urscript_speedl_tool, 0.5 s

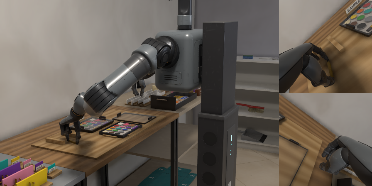R -10 480 2190, 0 100 1, -81 -1 59, 16, tips 17 30 124, 25 63 124, 6 63 124, -13 40 67. L -327 577 1675, 0 100 1, 83 1 -56, 37, tips 16 -9 124, 27 -81 125, 6 -44 68, -13 -41 60. Base. Camera 611, 0 21 98, 100 1 0

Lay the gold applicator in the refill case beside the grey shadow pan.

speedl(in_tool([0.000, 0.000, 0.000, 0.00, 0.00, 0.00]), a=5) # right
rq_move(212) # right
set_thumb([0.000, 0.000, 0.000]) # right
set_index([0.000, 0.000, 0.000]) # right
set_middle([0.000, 0.000, 0.000]) # right
set_ring([0.000, 0.000, 0.000]) # right
speedl(in_tool([0.061, 0.035, -0.066, 0.00, 0.00, 0.36]), a=5) # left
rq_move(197) # left
set_thumb([0.000, 0.000, 0.000]) # left
set_index([0.000, 0.000, 0.000]) # left
set_middle([0.000, -0.001, -0.006]) # left
set_ring([0.000, -0.002, -0.004]) # left
set_base([0.000, 0.000, 0.000])
